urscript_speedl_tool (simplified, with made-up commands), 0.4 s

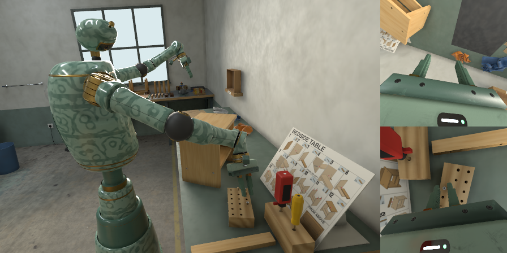R 187 523 695, 11 90 -42, -97 0 -26, 19. L -4 141 1493, 39 89 -24, 1 26 97, 60. Base. Camera 1443, -2 32 95, 100 7 0

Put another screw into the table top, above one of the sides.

right: speedl(in_tool([-0.030, -0.004, 0.075, 0.00, -0.02, 0.00]), a=5)
right: rq_move(211)
left: speedl(in_tool([0.000, 0.000, 0.000, 0.00, 0.00, 0.00]), a=5)
left: rq_move(116)
set_base([0.000, 0.000, 0.000])
